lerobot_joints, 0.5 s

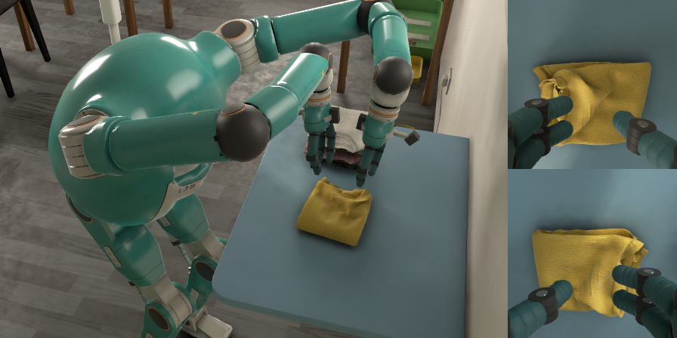R joints 140 22 -81 95 101 -90 0, 392 121 121, 20 -9 -98, -20 97 -13, 32, tips 0 -25 145, 12 24 146, -12 24 146. L joints 121 69 -75 104 -69 87 -16, 489 136 125, -5 -15 -99, 19 -97 14, 32, tips 0 26 145, 12 -24 147, -12 -24 147. Torso joints 370. Base. Camera 840 -774 976, -43 61 -66, 82 57 0
{"right_j1.pos": 139.7, "right_j2.pos": 21.8, "right_j3.pos": -80.8, "right_j4.pos": 95.3, "right_j5.pos": 100.9, "right_j6.pos": -90.5, "right_j7.pos": 0.3, "right_grip.pos": 26, "right_thumb_x.pos": 0.0, "right_thumb_y.pos": -25.1, "right_thumb_z.pos": 145.0, "right_index_x.pos": 11.5, "right_index_y.pos": 24.4, "right_index_z.pos": 146.2, "right_middle_x.pos": -11.5, "right_middle_y.pos": 24.4, "right_middle_z.pos": 146.3, "left_j1.pos": 121.0, "left_j2.pos": 68.8, "left_j3.pos": -75.0, "left_j4.pos": 104.0, "left_j5.pos": -68.8, "left_j6.pos": 87.4, "left_j7.pos": -16.3, "left_grip.pos": 26, "left_thumb_x.pos": 0.0, "left_thumb_y.pos": 25.6, "left_thumb_z.pos": 145.5, "left_index_x.pos": 11.5, "left_index_y.pos": -24.1, "left_index_z.pos": 146.7, "left_middle_x.pos": -11.5, "left_middle_y.pos": -23.7, "left_middle_z.pos": 147.0, "t1.pos": 370.3, "forward.pos": 0.0, "left.pos": 0.0, "turn_left.pos": 0.0}

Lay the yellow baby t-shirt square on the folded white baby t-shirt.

{"right_j1.pos": 139.1, "right_j2.pos": 26.8, "right_j3.pos": -80.3, "right_j4.pos": 99.6, "right_j5.pos": 101.8, "right_j6.pos": -88.9, "right_j7.pos": 0.0, "right_grip.pos": 26, "right_thumb_x.pos": 0.0, "right_thumb_y.pos": -25.3, "right_thumb_z.pos": 144.9, "right_index_x.pos": 11.5, "right_index_y.pos": 24.8, "right_index_z.pos": 146.7, "right_middle_x.pos": -11.5, "right_middle_y.pos": 24.5, "right_middle_z.pos": 146.3, "left_j1.pos": 123.2, "left_j2.pos": 64.0, "left_j3.pos": -75.8, "left_j4.pos": 100.8, "left_j5.pos": -69.2, "left_j6.pos": 90.0, "left_j7.pos": -14.1, "left_grip.pos": 26, "left_thumb_x.pos": 0.0, "left_thumb_y.pos": 25.4, "left_thumb_z.pos": 145.4, "left_index_x.pos": 11.5, "left_index_y.pos": -24.4, "left_index_z.pos": 147.1, "left_middle_x.pos": -11.5, "left_middle_y.pos": -23.5, "left_middle_z.pos": 146.9, "t1.pos": 370.1, "forward.pos": 0.0, "left.pos": -0.1, "turn_left.pos": 0.0}
